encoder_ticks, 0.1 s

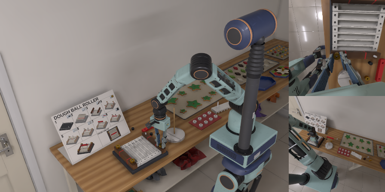R joints -76 39 -41 119 43 37 83, 342 283 83, 0 0 -100, 98 22 0, 24. Torso joints 448. Base. Camera -659 1147 1210, 68 -52 -52, -64 -77 -6
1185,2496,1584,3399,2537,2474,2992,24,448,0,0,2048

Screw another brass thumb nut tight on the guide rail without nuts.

1138,2527,1521,3397,2604,2508,3258,13,448,0,0,2048
